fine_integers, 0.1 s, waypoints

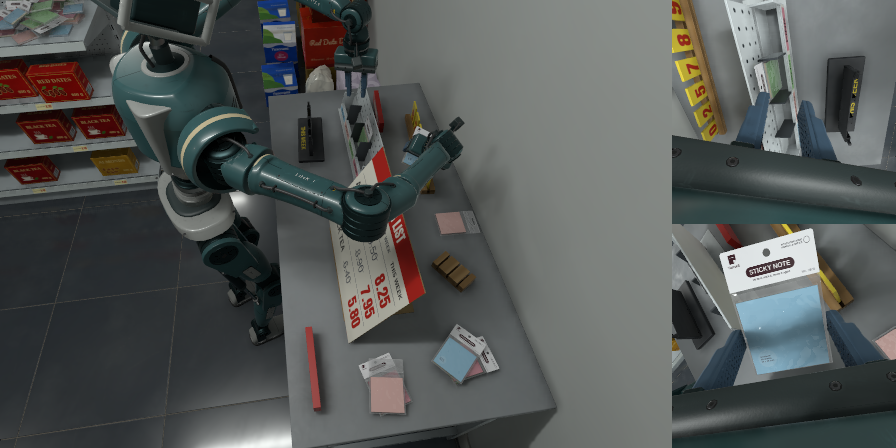R 546 -299 205, 30 56 -78, 59 -75 -31, 82. L 489 -56 285, -1 -9 -100, -69 72 -6, 30. Base. Camera -68 -825 993, 30 48 -82, 84 -54 0
54585,-29901,20482,-24752,-7217,-6409,8234,48855,-5612,28507,11549,-28772,1206,3036,0,0,0

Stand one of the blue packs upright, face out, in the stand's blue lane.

52637,-21652,27499,-19742,-10341,-9150,6835,49560,-6309,35530,6213,-30198,3160,3036,10,31,1
